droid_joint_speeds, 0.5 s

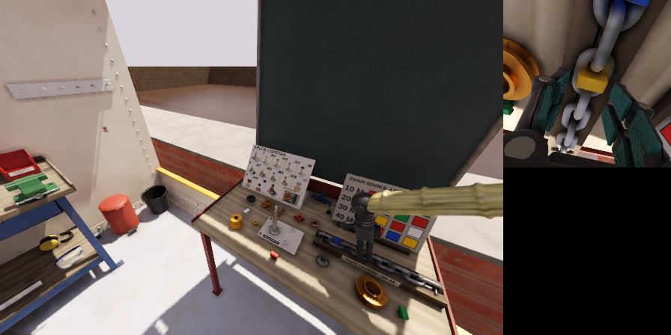R joints 122 42 34 113 -84 -69 -14, 658 -327 896, -8 -29 -95, 95 -31 1, 52. Torso joints 673. Base. Camera 137 22 1545, 83 21 -52, 25 -97 0

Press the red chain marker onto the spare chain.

[0.06, -0.17, 0.14, 0.21, -0.05, -0.02, -0.22, 0.54, -0.001, 0.000, 0.000, 0.000]
